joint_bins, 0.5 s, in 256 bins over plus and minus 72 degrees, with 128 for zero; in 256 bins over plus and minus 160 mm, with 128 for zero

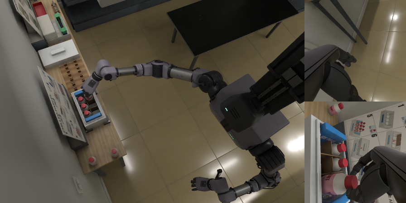R joints 25 52 71 69 -56 -69, 588 -641 1030, 40 -34 -85, 77 63 10, 14, tips 15 26 124, 22 65 125, 5 45 63, -12 43 55, -28 40 51. L joints -24 24 128 -150 85 150, 241 204 872, -22 25 -94, -67 66 33, 96, tips 15 12 123, 26 -105 124, 5 -106 125, -16 -106 122, -40 -102 103. Torso joints 527. Base. Camera 633 24 2369, -25 -28 -93, -84 53 7

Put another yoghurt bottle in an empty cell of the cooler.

128 122 118 129 134 118 0 128 128 128 128 128 128 128 128 128 128 128 128 128 128 128 128 128 128 128 128 128 255 128 128 128 128 128 128 128 128 128 128 128 128 128 128 128 128 128 128 128
